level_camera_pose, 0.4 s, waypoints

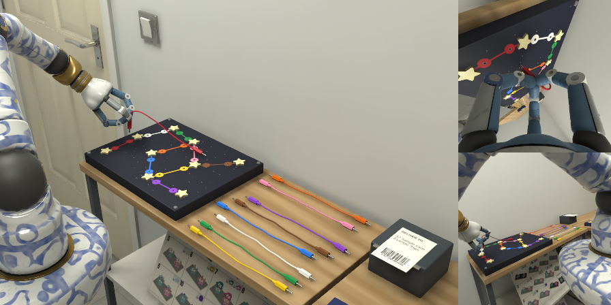R -286 685 1392, 71 70 0, 70 -71 5, 1, tips 0 -7 129, 9 4 132, -8 4 133. Base. Camera 788, -1 50 87, 100 2 0
R428671598571570500570429505001t500500500i500500500m500500500 B500500500

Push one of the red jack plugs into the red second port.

R425675600572570501570428505000t500503498i490494491m511494491
